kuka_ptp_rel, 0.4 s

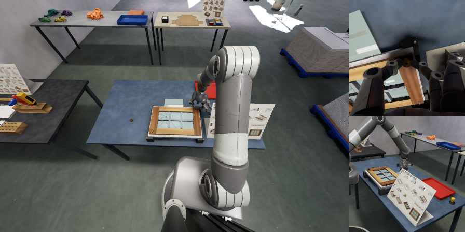R joints -13 41 -3 100 -9 46 95, 613 100 920, 0 0 -100, -15 -99 0, 18, tips 0 -22 175, 30 110 169, 0 19 178, -30 109 170. Torso joints 825. Base. Head 11 57. Camera 9 171 1681, 53 10 -84, 19 -98 0

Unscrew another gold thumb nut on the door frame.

PTP_REL {A1 8.52, A2 0.18, A3 10.75, A4 0.16, A5 -10.71, A6 0.29, A7 -39.52}
GRIP(3.6)
SET_index({index_x 0.0, index_y -5.5, index_z 2.5})
SET_ring({ring_x 0.0, ring_y -2.4, ring_z 0.8})
